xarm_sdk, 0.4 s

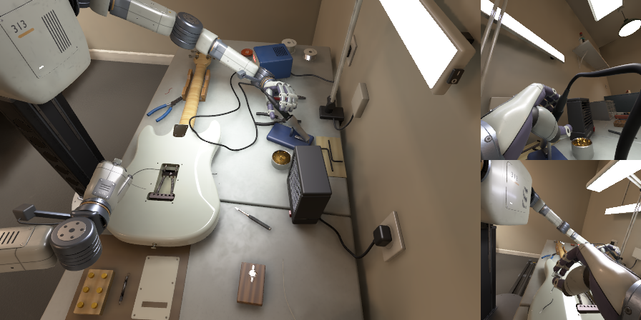R 381 -221 166, -49 49 -72, 11 86 50, 8, tips 16 33 124, 24 57 126, 6 57 126, -10 43 55, -22 42 51. L 718 176 123, 30 -90 -31, -53 12 -84, 42, tips 15 -18 125, 21 -75 125, 4 -75 125, -12 -76 122, -27 -78 109. Base. Camera 806 -482 716, -19 58 -79, 95 31 0
right.set_servo_cartesian([381.1, -221.3, 166.0, 145.2, -28.3, -169.3])
right.set_gripper_position(75)
right.move_thumb(15.7, 33.4, 124.4)
right.move_index(24.2, 57.0, 126.1)
right.move_middle(5.9, 56.7, 125.7)
right.move_ring(-10.0, 42.9, 55.5)
right.move_little(-22.0, 42.1, 50.5)
left.set_servo_cartesian([717.6, 175.7, 123.0, -110.2, -26.3, -152.6])
left.set_gripper_position(371)
left.move_thumb(15.0, -18.2, 124.7)
left.move_index(21.0, -75.3, 125.3)
left.move_middle(4.4, -74.9, 125.4)
left.move_ring(-12.4, -76.1, 121.6)
left.move_little(-27.2, -78.3, 109.4)
base.move(0.0, 0.0, 0.0)

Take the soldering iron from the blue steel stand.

right.set_servo_cartesian([381.3, -221.5, 165.7, 145.2, -28.3, -169.3])
right.set_gripper_position(0)
right.move_thumb(16.3, 44.3, 120.6)
right.move_index(22.9, 50.6, 124.0)
right.move_middle(6.2, 51.6, 123.9)
right.move_ring(-10.2, 42.7, 55.6)
right.move_little(-21.4, 41.7, 50.9)
left.set_servo_cartesian([717.6, 172.5, 124.9, -110.6, -25.8, -152.4])
left.set_gripper_position(373)
left.move_thumb(14.9, -18.0, 124.7)
left.move_index(20.9, -75.0, 125.6)
left.move_middle(4.4, -75.1, 124.9)
left.move_ring(-12.5, -76.6, 121.6)
left.move_little(-27.1, -79.2, 109.5)
base.move(0.0, -0.1, 0.0)
